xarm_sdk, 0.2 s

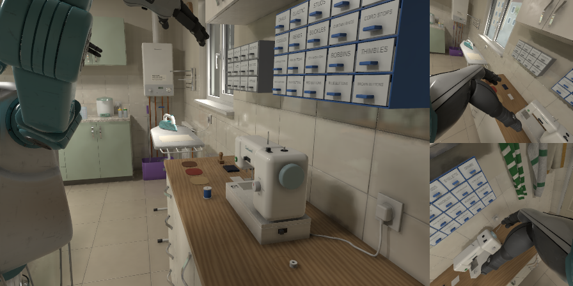R 263 -430 608, 86 10 -51, -7 -95 -30, 96, tips 15 -12 123, 21 106 124, 4 106 125. L 381 43 601, 40 -79 -47, -87 -49 8, 96, tips 15 12 123, 21 -106 124, 4 -106 125. Camera -305 -847 503, 84 50 -21, 51 -86 0
right.set_servo_cartesian([262.8, -430.5, 608.0, -149.3, -53.7, -29.9])
right.set_gripper_position(850)
right.move_thumb(15.0, -12.0, 123.1)
right.move_index(21.2, 105.6, 124.3)
right.move_middle(4.0, 106.3, 125.3)
left.set_servo_cartesian([381.2, 43.5, 601.3, 169.7, -61.7, -51.5])
left.set_gripper_position(850)
left.move_thumb(15.1, 11.9, 123.1)
left.move_index(21.2, -105.6, 124.3)
left.move_middle(4.1, -106.1, 125.3)

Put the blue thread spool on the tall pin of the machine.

pass
